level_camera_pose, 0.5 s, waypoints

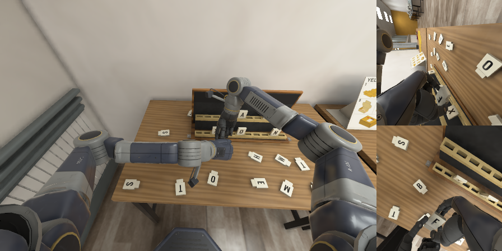R 135 471 352, -20 57 -80, 4 82 58, 42, tips 15 19 124, 23 76 125, 6 76 125, -10 40 66, -21 39 60. L 129 483 325, 9 67 74, -98 -8 19, 24, tips 15 -20 124, 15 -73 126, 7 -45 64, -10 -43 57, -22 -42 52. Base. Camera 1417, 0 72 69, 100 0 0
R534618338480557420504582558042t500500500i500500500m500500500r500500500l500500500 L532621331509567574402492519024t500500500i500500500m500500500r500500500l500500500 B500500500

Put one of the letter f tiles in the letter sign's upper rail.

R534618338480557420504582558000t504531496i497489500m498492500l500500499 L532621331509567574402492519008t500493499i501507499
